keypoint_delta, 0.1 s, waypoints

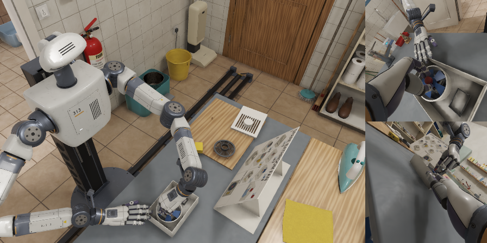R -202 1163 498, 42 91 6, 89 -42 15, 29, tips 55 104 74, 27 143 97, 5 154 102, -18 145 98, -40 123 85. L -41 1088 515, 0 100 1, 92 0 40, 23, tips 15 -28 125, 24 -65 126, 6 -67 125, -10 -43 56, -22 -42 51. Base. Camera 1156, 1 74 68, 100 -2 0

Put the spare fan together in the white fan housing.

R503506500505496502477512497t501500500i497498502m499492508r502497502l499501499 L502502500502500513498499486t500505499i500495500m500497500r500501503l500501502 B500501500
